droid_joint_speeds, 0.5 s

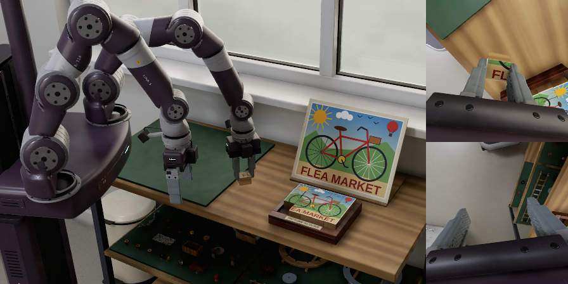R joints -22 20 0 131 0 29 22, 342 -74 251, 0 0 -100, 0 100 0, 94. L joints 9 31 42 83 0 24 -74, 441 249 101, -1 0 -100, 91 42 -1, 35. Torso joints 747. Base. Camera 739 -1333 1085, -21 85 -48, 98 21 -6

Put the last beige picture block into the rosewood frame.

[0.00, 0.00, 0.00, 0.00, 0.00, 0.00, 0.00, 0.00, -0.27, 0.47, -0.25, -0.60, 0.21, 0.13, -1.25, 0.71, 0.000, 0.000, 0.000, 0.000]
